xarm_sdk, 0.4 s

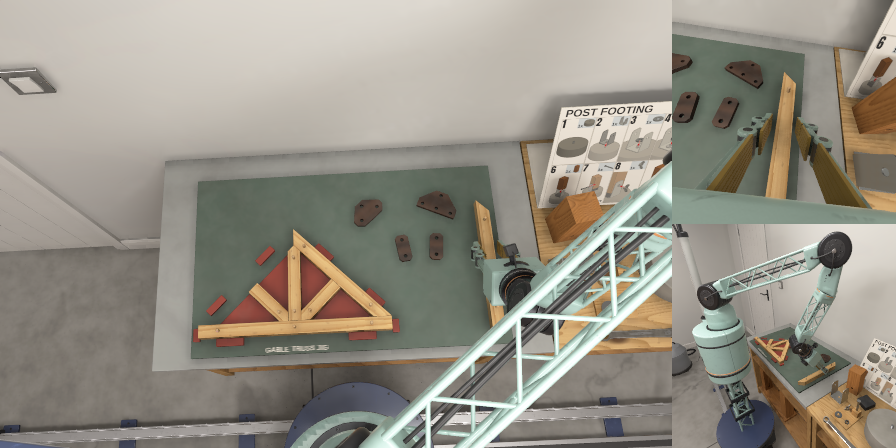R 508 -371 57, 59 -1 -81, -2 -100 0, 47. Base. Camera 137 -9 1408, 33 1 -94, -7 -100 -4
arm.set_servo_cartesian([507.6, -370.6, 56.7, -179.8, -35.9, -1.4])
arm.set_gripper_position(227)
base.move(0.0, 0.0, 0.0)

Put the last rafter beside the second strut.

arm.set_servo_cartesian([507.6, -370.9, 56.4, -179.8, -36.1, -1.4])
arm.set_gripper_position(83)
